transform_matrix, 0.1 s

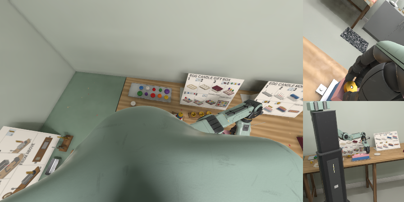R 57 -629 903, 0 0 -100, -95 31 0, 18, tips 19 36 149, 31 73 150, 8 73 150, -13 52 67. Base. Camera 91 -15 1684, 43 -10 -90, -23 -97 0
matrix: -0.314 -0.950 -0.003 0.057 -0.949 0.314 -0.004 -0.629 0.005 0.002 -1.000 0.903; gripper: 0.018; thumb: 0.019 0.036 0.149; index: 0.031 0.073 0.150; middle: 0.008 0.073 0.150; ring: -0.013 0.052 0.067
base: 0.000 0.000 0.000

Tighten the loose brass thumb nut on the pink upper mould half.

matrix: -0.144 -0.990 -0.001 0.057 -0.990 0.144 0.004 -0.629 -0.004 0.002 -1.000 0.903; gripper: 0.019; thumb: 0.019 0.035 0.149; middle: 0.008 0.074 0.149
